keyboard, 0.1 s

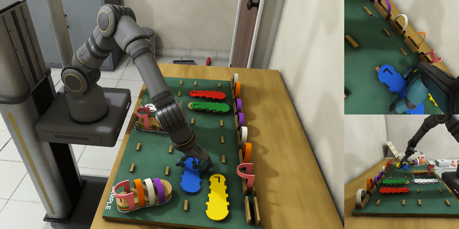R 66 627 550, -21 98 2, 97 22 -8, 30, tips 12 10 91, 13 69 92, 5 36 62. Base. Camera 650, 1 61 79, 100 -1 0

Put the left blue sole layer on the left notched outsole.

> x1 index 0 -2 0
